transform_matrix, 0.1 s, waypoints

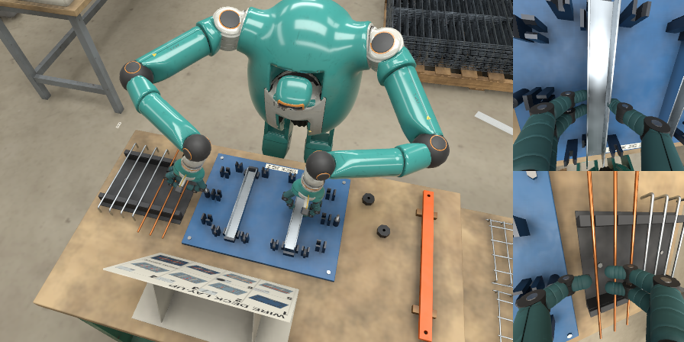R 464 -275 67, 0 -36 -93, 0 -93 36, 16, tips 0 -17 129, 12 16 130, -12 16 130. L 445 87 55, 0 -17 -98, -1 -98 17, 26, tips 0 22 144, 12 -22 146, -12 -22 146. Base. Camera 1001 147 1045, -54 -18 -82, -26 96 -4
right matrix: 1.000 -0.005 -0.001 0.464 -0.005 -0.932 -0.362 -0.275 0.001 0.362 -0.932 0.067; gripper: 0.016; thumb: 0.000 -0.017 0.129; index: 0.012 0.016 0.130; middle: -0.012 0.016 0.130
left matrix: 1.000 -0.007 0.002 0.445 -0.006 -0.985 -0.173 0.087 0.003 0.173 -0.985 0.055; gripper: 0.026; thumb: 0.000 0.022 0.144; index: 0.012 -0.022 0.146; middle: -0.012 -0.022 0.146
base: 0.000 0.000 0.000

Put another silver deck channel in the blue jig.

right matrix: 1.000 -0.005 -0.001 0.465 -0.005 -0.932 -0.362 -0.279 0.001 0.362 -0.932 0.050; gripper: 0.015
left matrix: 1.000 -0.007 0.002 0.443 -0.006 -0.990 -0.139 0.086 0.003 0.139 -0.990 0.044; gripper: 0.011; thumb: 0.000 -0.003 0.133; index: 0.012 0.002 0.136; middle: -0.012 -0.001 0.138
